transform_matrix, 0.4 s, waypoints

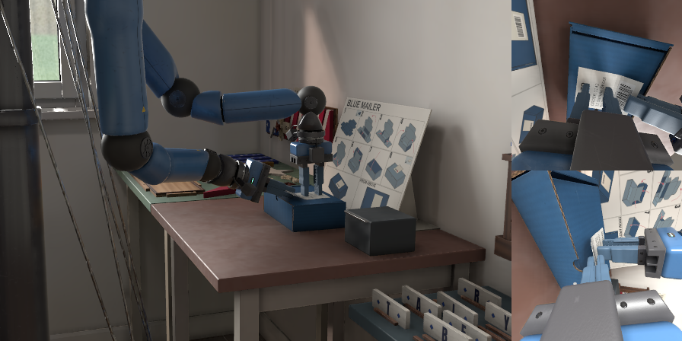R 517 18 79, 94 -2 -34, 34 -1 94, 4. L 580 16 78, 3 0 -100, -100 1 -3, 25. Base. Camera -82 -1502 427, 32 93 -18, 95 -32 0
right matrix: 0.020 0.343 0.939 0.517 1.000 -0.005 -0.019 0.018 -0.001 0.939 -0.343 0.079; gripper: 0.004
left matrix: -0.010 -0.999 0.032 0.580 -1.000 0.010 0.005 0.016 -0.005 -0.032 -0.999 0.078; gripper: 0.025
base: 0.000 0.000 0.000

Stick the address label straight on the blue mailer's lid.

right matrix: 0.019 0.341 0.940 0.517 1.000 -0.005 -0.019 0.019 -0.001 0.940 -0.341 0.082; gripper: 0.013
left matrix: -0.002 -0.999 0.032 0.579 -1.000 0.002 0.000 0.018 0.000 -0.032 -1.000 0.070
